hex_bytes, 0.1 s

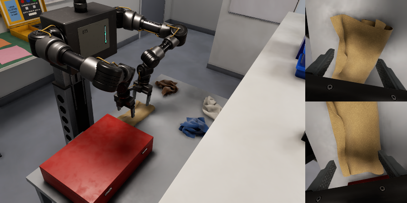R -95 864 1035, 8 99 12, 83 0 -56, 90. L -15 865 1148, -8 99 -11, 83 0 -56, 89. Base. Camera 941, 4 60 80, 100 -7 0

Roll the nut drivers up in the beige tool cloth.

80C84782B80281B80125F7F284F8297FF7EE802258800800800
